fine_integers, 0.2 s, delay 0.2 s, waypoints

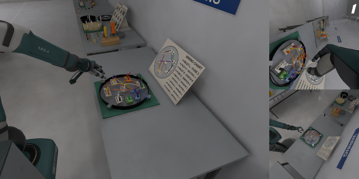R 443 -346 254, 2 -66 -75, 100 1 2, 13, tips 15 27 124, 15 67 125, 6 44 74. Base. Camera -309 -327 766, 74 -20 -65, -26 -97 0
44320,-34646,25431,17866,17966,-6568,1349,1521,2684,12413,1541,6706,12549,631,4361,7428,0,0,0

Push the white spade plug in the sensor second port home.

42981,-33557,26986,17942,17999,-6633,1422,1521,2612,12421,1495,6795,12540,625,4377,7419,-10,0,-5
